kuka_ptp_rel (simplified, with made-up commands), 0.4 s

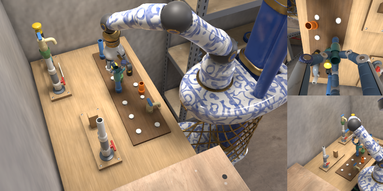R joints -14 42 -61 107 43 58 -43, 435 -229 169, -1 -1 -100, 92 -39 -1, 20, tips 0 -18 145, 16 9 145, -15 9 145. Torso joints 554. Base. Camera 681 648 1091, -25 -58 -78, -91 40 0

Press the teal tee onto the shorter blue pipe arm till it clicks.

PTP_REL {A1 1.15, A2 1.29, A3 1.99, A4 0.73, A5 1.55, A6 -2.10, A7 -0.95}
GRIP(5.2)
SET_index({index_x 0.1, index_y -1.2, index_z 0.0})
SET_middle({middle_x 1.3, middle_y -1.0, middle_z -0.7})
